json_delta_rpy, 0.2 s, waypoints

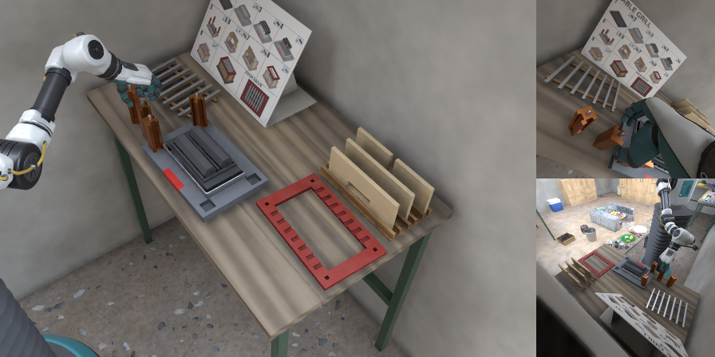R 640 -301 140, 0 0 -100, 67 -74 0, 43, tips 15 18 124, 24 76 125, 7 76 125, -10 40 66, -21 39 59. Base. Camera -371 -807 1071, 65 11 -76, 17 -99 0

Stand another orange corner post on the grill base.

{"arm": {"position": {"x": -0.9, "y": -1.3, "z": -2.0}, "thumb": {"thumb_x": 0.1, "thumb_y": -0.2, "thumb_z": 0.0}, "index": {"index_x": 0.0, "index_y": -0.3, "index_z": 0.0}, "middle": {"middle_x": 0.0, "middle_y": 0.1, "middle_z": 0.0}, "ring": {"ring_x": 0.0, "ring_y": 0.0, "ring_z": 0.1}, "little": {"little_x": 0.2, "little_y": -0.1, "little_z": -0.1}}, "base": {"forward": 0.1, "left": -0.2, "turn_left": 0.0}}
